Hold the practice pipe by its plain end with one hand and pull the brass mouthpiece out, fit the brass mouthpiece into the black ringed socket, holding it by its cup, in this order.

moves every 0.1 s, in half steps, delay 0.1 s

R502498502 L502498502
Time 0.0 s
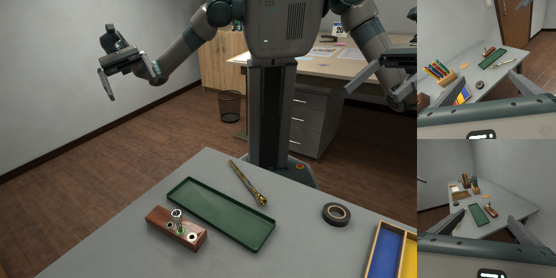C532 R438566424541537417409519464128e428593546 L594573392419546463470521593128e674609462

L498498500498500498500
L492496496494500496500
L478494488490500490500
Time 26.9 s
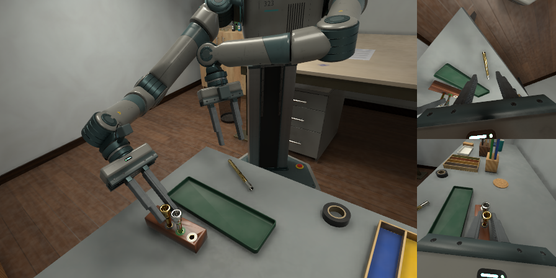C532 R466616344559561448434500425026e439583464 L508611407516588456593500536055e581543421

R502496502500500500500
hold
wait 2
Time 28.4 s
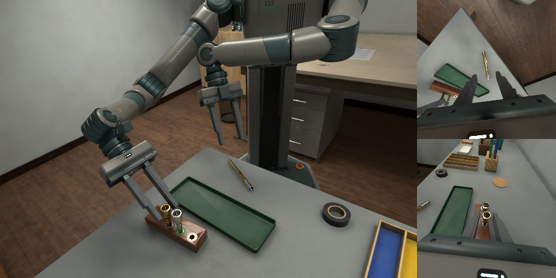C532 R466614345558563448433500426037e438582464 L508611407516588456593500536055e581543421

R475418527
R471416531502498500523
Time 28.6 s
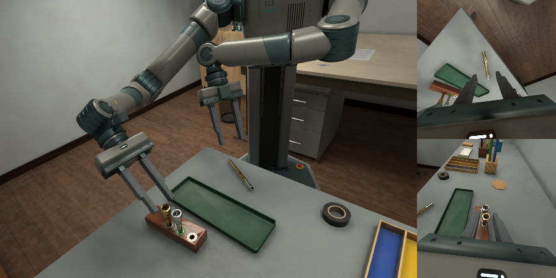C532 R464608347558563448433500426037e436580465 L508611407516588456593500536055e581543421

R471420531
R475430527
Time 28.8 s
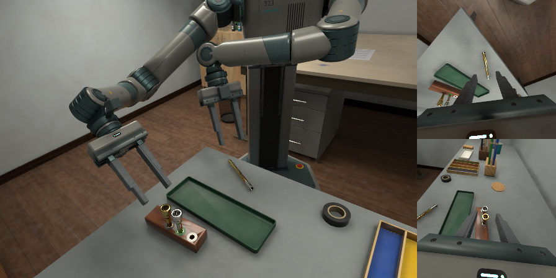C532 R461601349558563448433500426060e433577467 L508611408516588456593500536055e581543421

R482448520500500500500
R488466514
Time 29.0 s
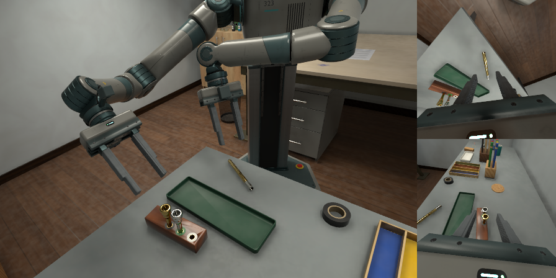C532 R459595351558563449433500425060e430574468 L508611408516588456593500536055e581543421

hold
R500490504
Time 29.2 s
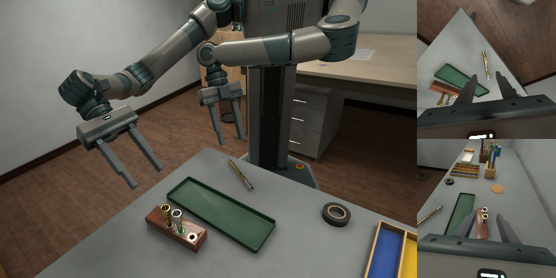C532 R458593352558563448433500426060e429573469 L509611408516588456593500536055e581543421

hold
hold
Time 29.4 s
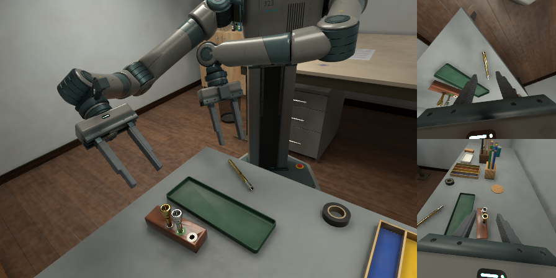C532 R457592352558563448433500426060e428573469 L508611407516588456593500536055e581543421

hold
hold
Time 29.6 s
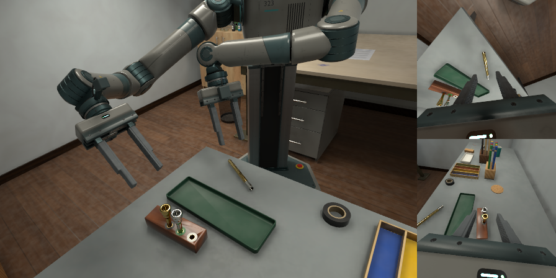C532 R457592352558563448433500426060e428573469 L508611407516588456593500536055e581543421

hold
hold
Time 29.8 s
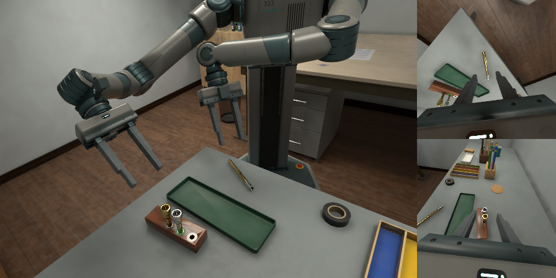C532 R457592352558563448433500426060e428573469 L508611407516588456593500536055e581543421

hold
hold
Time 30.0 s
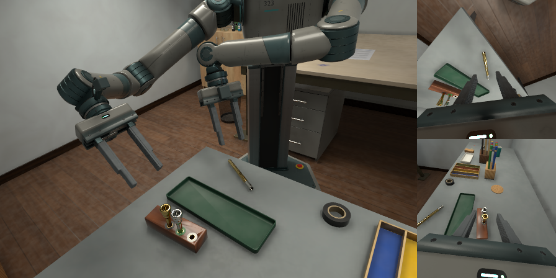C532 R457592352558563448433500426060e428573469 L508611407516588456593500536055e581543421

done
